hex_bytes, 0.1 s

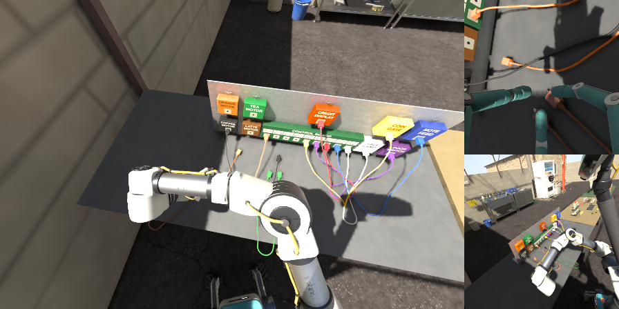R -84 664 241, 51 68 52, -49 73 -48, 30, tips 0 -21 200, 18 11 200, -19 11 200. Base. Camera 725, 0 89 46, 100 0 0

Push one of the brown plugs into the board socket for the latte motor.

80381A81D7F481480CD4B800800800800800800800800800800800800
